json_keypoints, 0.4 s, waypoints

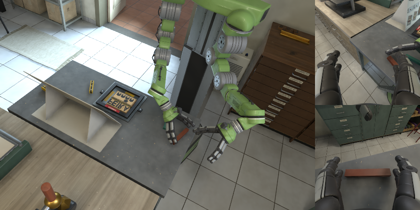R 454 261 42, 1 81 -59, 100 -1 0, 126, tips 18 -74 147, 18 74 147, -18 74 146, -18 -74 147. L 504 394 138, 69 -40 -60, -51 -86 0, 126, tips 18 74 147, 18 -74 147, -18 -76 146, -18 76 146. Base. Camera 1149 512 1007, -57 -36 -74, -65 75 14
{"right": {"points": [453.0, 164.0, 113.4, 381.3, 261.7, 42.3, 527.4, 259.6, 42.2], "thumb": [18.4, -73.7, 146.9], "index": [18.4, 74.3, 146.8], "middle": [-18.4, 74.0, 146.3], "ring": [-18.4, -73.6, 147.1]}, "left": {"points": [421.5, 442.6, 209.9, 467.3, 331.2, 137.6, 541.2, 457.2, 137.7], "thumb": [18.4, 74.4, 147.1], "index": [18.4, -74.1, 146.8], "middle": [-18.4, -75.6, 146.2], "ring": [-18.4, 76.1, 146.0]}, "base": [0.0, 0.0, 0.000]}

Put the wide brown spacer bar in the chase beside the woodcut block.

{"right": {"points": [452.9, 168.0, 101.5, 381.4, 265.9, 30.5, 527.5, 263.5, 30.5], "thumb": [18.4, -72.8, 146.7], "middle": [-18.4, 73.8, 146.7], "ring": [-18.4, -73.5, 147.1]}, "left": {"points": [421.7, 443.5, 209.9, 467.4, 332.0, 137.7, 541.3, 458.0, 137.7], "thumb": [18.4, 74.3, 147.1], "index": [18.4, -73.5, 147.0], "middle": [-18.4, -75.2, 146.3], "ring": [-18.4, 77.0, 145.8]}, "base": [0.2, 0.5, -0.001]}
